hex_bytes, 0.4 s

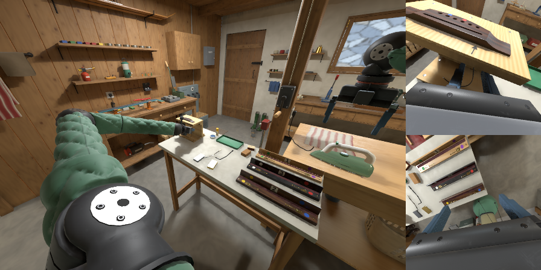R 489 191 417, 0 100 0, 63 0 -77, 110. L -99 497 1003, 42 40 81, 89 0 -46, 37. Camera 1449, 0 48 88, 100 0 0

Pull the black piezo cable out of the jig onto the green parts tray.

7FD8077FD80080080100080380880B7FF800800FFF
